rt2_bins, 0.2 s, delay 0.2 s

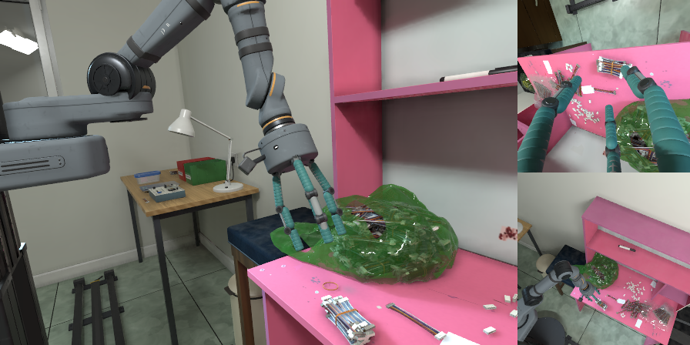R 455 -372 156, 4 -46 -89, -55 73 -40, 80. Camera 124 -764 371, 47 86 -18, 87 -49 -8

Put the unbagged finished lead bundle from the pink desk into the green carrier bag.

0 132 127 113 111 148 137 95
